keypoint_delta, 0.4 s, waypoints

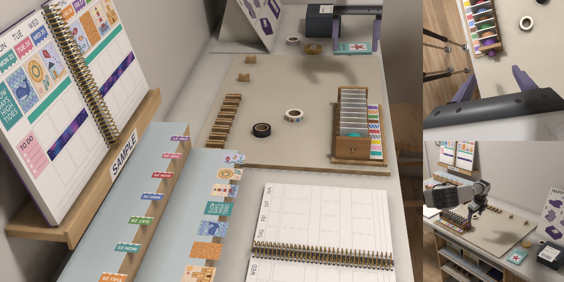R 304 505 1177, -8 94 -34, -98 -1 22, 80. Camera 647, -4 53 84, 100 8 0

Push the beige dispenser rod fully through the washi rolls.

done
